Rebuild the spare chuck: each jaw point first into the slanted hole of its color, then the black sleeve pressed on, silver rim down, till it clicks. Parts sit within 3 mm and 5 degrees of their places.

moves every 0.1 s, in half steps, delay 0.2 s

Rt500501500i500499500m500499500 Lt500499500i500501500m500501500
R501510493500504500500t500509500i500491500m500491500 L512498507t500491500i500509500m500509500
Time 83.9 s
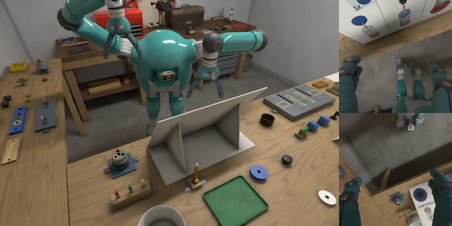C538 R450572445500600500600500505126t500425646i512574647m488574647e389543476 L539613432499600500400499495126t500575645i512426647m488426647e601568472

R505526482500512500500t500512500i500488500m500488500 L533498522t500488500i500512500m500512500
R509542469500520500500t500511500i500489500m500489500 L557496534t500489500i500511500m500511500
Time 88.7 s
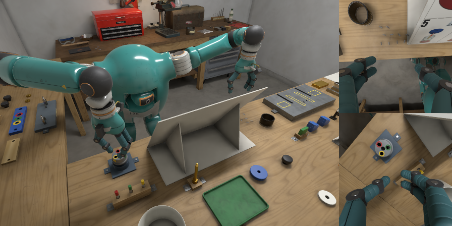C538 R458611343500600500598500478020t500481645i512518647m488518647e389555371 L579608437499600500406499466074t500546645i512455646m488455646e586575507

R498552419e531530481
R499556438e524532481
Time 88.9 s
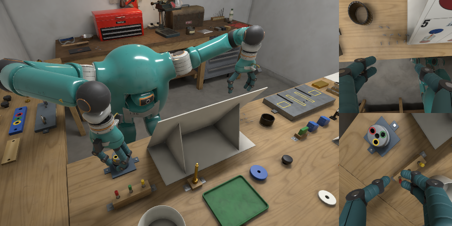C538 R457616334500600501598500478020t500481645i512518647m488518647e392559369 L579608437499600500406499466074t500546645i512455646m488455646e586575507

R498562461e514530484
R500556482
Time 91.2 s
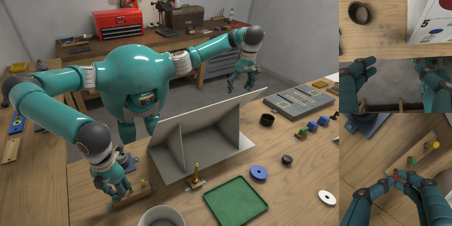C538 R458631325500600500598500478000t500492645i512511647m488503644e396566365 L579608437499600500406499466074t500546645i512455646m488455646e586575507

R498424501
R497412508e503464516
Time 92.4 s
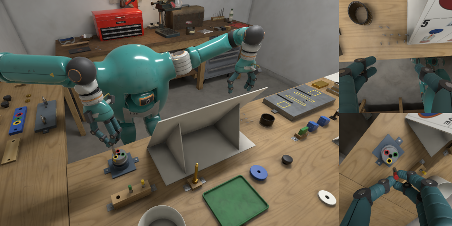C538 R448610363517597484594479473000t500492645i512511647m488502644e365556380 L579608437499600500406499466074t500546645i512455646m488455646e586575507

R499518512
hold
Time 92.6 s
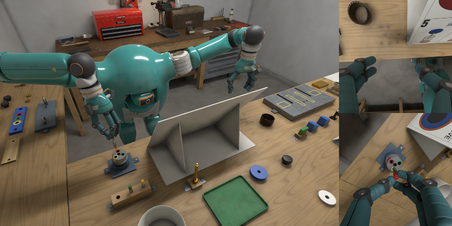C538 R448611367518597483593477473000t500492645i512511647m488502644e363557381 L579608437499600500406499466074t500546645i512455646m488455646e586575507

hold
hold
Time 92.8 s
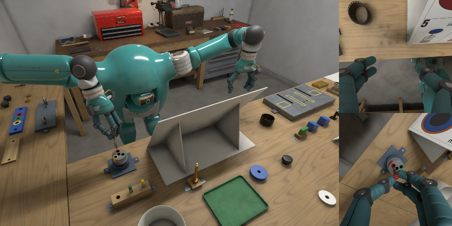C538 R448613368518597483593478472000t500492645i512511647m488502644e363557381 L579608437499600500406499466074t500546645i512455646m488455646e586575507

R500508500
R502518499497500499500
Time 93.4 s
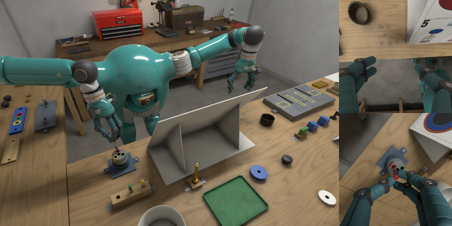C538 R448617367519597482593477473000t500492645i512511647m488502644e363558380 L579608437499600500406499466074t500546645i512455646m488455646e586575507

R504534494
R504538494t500508497i500487495
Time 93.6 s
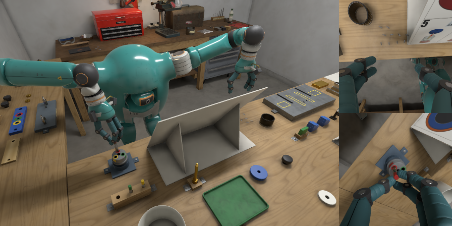C538 R448620367519597482593477473000t500492645i512511647m488502644e363559380 L579608437499600500406499466074t500546645i512455646m488455646e586575507

R503536492
R502530495
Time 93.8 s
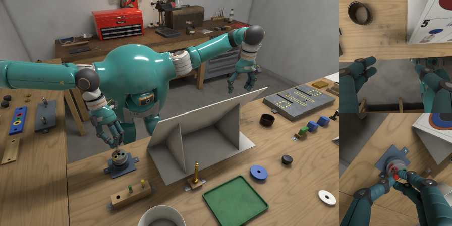C538 R449624366519597482593477473000t500492645i512511647m488502644e364561378 L579608437499600500406499466074t500546645i512455646m488455646e586575507

R501518497
hold
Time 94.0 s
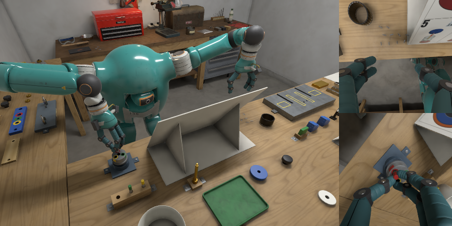C538 R449627365519597482593477473000t500492645i512510647m488502644e364562378 L579608437499600500406499466074t500546645i512455646m488455646e586575507

hold
Rt500504498i500493497m500499499
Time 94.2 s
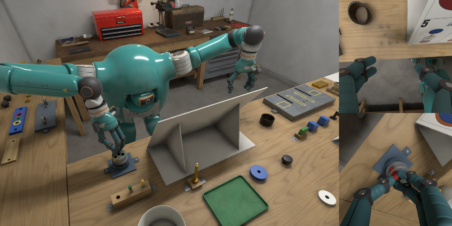C538 R449628365519597482593477473000t500492645i512511647m488502644e364562377 L579608437499600500406499466074t500546645i512455646m488455646e586575507

R499500498t500500499i500499500m500499500
R499498498t500498500i500501500m500502500
R500492500t500497500i500503500m500503500
R499472503t500496500i500504499m500505500
R501456497501500502500t500493500i500507499m500511501e504480509
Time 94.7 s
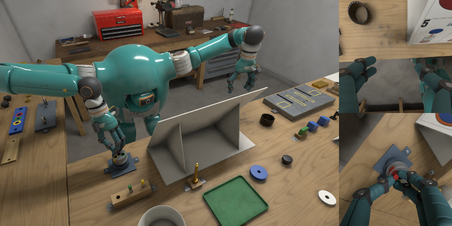C538 R449627365519597482593477473000t500490645i512512648m488502644e364562378 L579608437499600500406499466074t500546645i512455646m488455646e586575507

R518466464506498508500t500493501m500512502e533480490
R538486428511496513500t500494500i500503500m500510502e565488470
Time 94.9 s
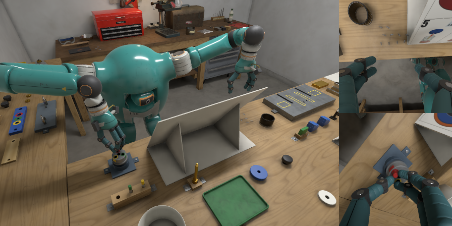C538 R449624365519597482593477473005t500488645i512514647m488505644e364560379 L579608437499600500406499466074t500546645i512455646m488455646e586575507

R550500406513494513500t500497500m500506501
R550504402513494513500
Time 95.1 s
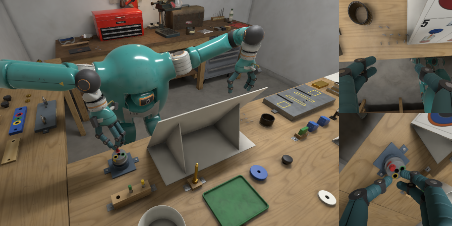C538 R451620360515598485594481473016t500483646i512518647m488513645e371559375 L578608437499600500406499466074t500546645i512455646m488455646e586575507

R548504403513494513500m500502501
R547506405512494514500e603518469
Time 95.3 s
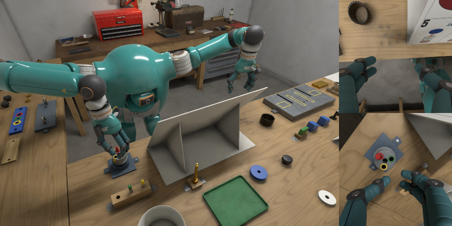C538 R457621350510599491596488475019t500481645i512518647m488516646e381560371 L579608437499600500406499466074t500546645i512455646m488455646e586575507

R541522420508496512500e593522476
R531540440506498508500e572528483
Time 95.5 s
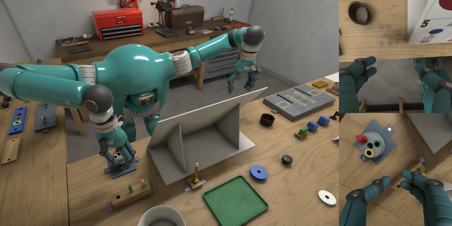C538 R462621339505600496597494476020t500481645i512518647m488517646e392562367 L579608437499600500406499466074t500546645i512455646m488455646e586575507

R515548466
R503542487
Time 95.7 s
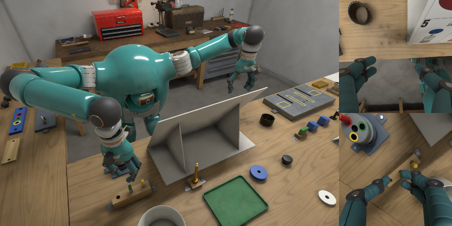C538 R466624332501600500597499478020t500481645i512518647m488518647e401565365 L579609437499600500406499466074t500546645i512455646m488455646e586575507

R499524498
R500508500
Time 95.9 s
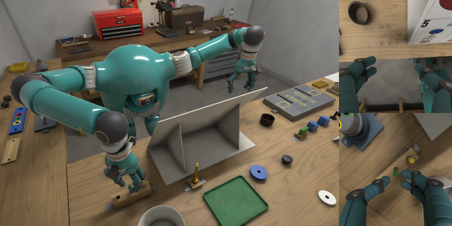C538 R467629329500600501598500478020t500481645i512518647m488518647e402567364 L579608437499600500406499466074t500546645i512455646m488455646e586575507

hold
hold
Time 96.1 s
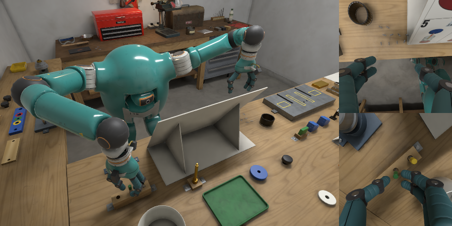C538 R467631329500600500597500478020t500481645i512518647m488518647e402568364 L579608437499600500406499466074t500546645i512455646m488455646e586575507

R499500503t500504500i500495500m500495500
Rt500505500i500494500m500494500
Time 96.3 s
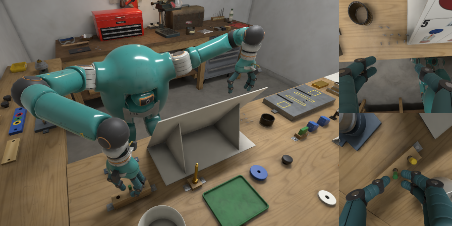C538 R467631329500600500597500478020t500481645i512518647m488518647e402568364 L579608437499600500406499466074t500546645i512455646m488455646e586575507

Rt500505500i500494500m500494500
Rt500505500i500494500m500494500
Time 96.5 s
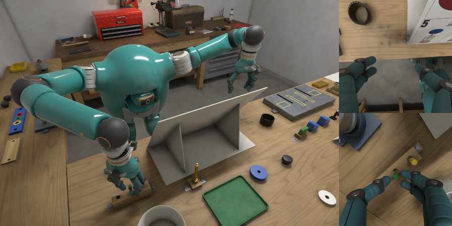C538 R467631329500600500597500478014t500484645i512515647m488515647e401568364 L579608437499600500406499466074t500546645i512455646m488455646e586575507

Rt500505500i500494500m500494500
Rt500505500i500494499m500494499
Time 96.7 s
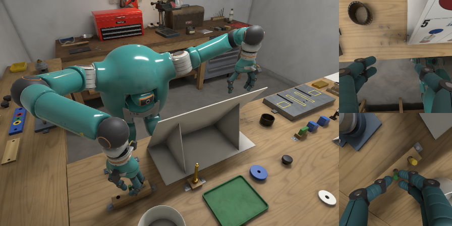C538 R467631329500600500597500478008t500487645i512512647m488512647e401568364 L579608437499600500406499466074t500546645i512455646m488455646e586575507

Rt500501500i500498499m500498499
Rt500504498i500496498m500497498
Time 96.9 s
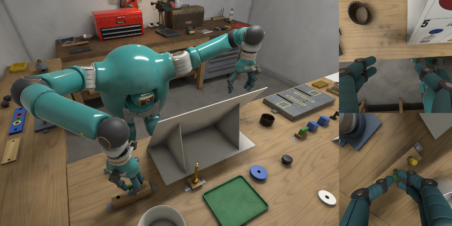C538 R467631329500600500597500478003t500489646i512510647m488508647e401568364 L579608437499600500406499466074t500546645i512455646m488455646e586575507

Rt500508496i500493497m500495498
Rt500510495i500491496m500494497
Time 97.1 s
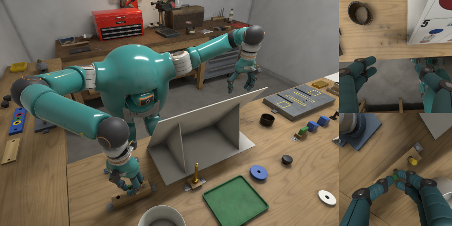C538 R467631329500600500597500478003t500489646i512510647m488507646e401568364 L579608437499600500406499466074t500546645i512455646m488455646e586575507

Ri500490496
R501496502i500489495m500496498
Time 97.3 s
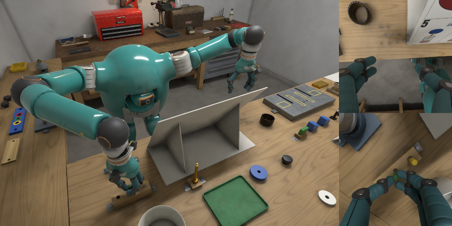C538 R467631329500600500597500478000t500491645i512510647m488503645e401568364 L579608437499600500406499466074t500546645i512455646m488455646e586575507

R501476502
R500450500
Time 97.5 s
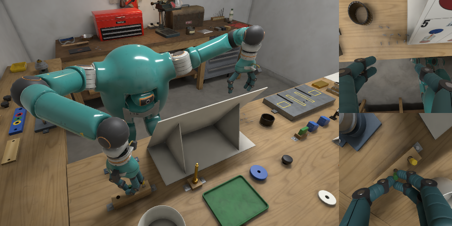C538 R467631329500600500597500478000t500491644i512510647m488502644e401568364 L579608437499600500406499466074t500546645i512455646m488455646e586575507

R500426500i500489496
R498414505501498502500e508462516
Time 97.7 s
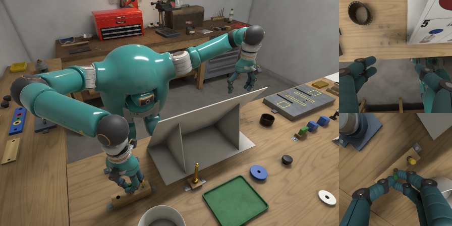C538 R467626329500600500597500478000t500491644i512510647m488501643e402566365 L579608437499600500406499466074t500546645i512455646m488455646e586575507

R492424533502496504500e495458518
R487444564504494507500e480462519
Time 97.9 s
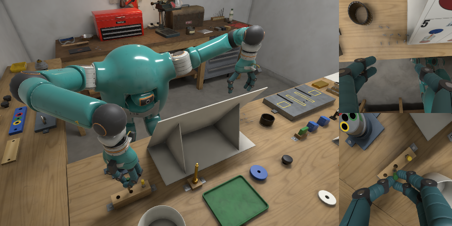C538 R467617329500600500598500478000t500491644i512510647m488501643e402562366 L579608437499600500406499466074t500546645i512455646m488455646e586575507

R481472588503494510500t500504499i500491497m500501501e472470516
R481488596504492512500t500503499i500492497m500502501e469476515
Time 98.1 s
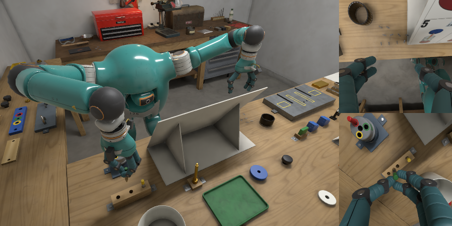C538 R465611336498600501598502480000t500491644i512510647m488501643e400558368 L579608437499600500406499466074t500546645i512455646m488455646e586574507

R480498595505492511500t500504498i500491496m500501500e475482512
R482500582506494508500t500506498i500491496m500499500e481484512
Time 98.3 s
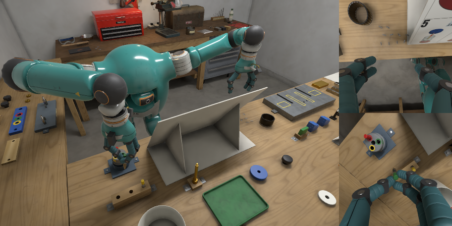C538 R463610346493600502598507483000t500491645i512510647m488502644e397555370 L579608437499600500406499466074t500546645i512455646m488455646e586575507

R484514557504496507500t500507497i500490495m500498499
R489522532503498505500t500508496i500489495m500497499
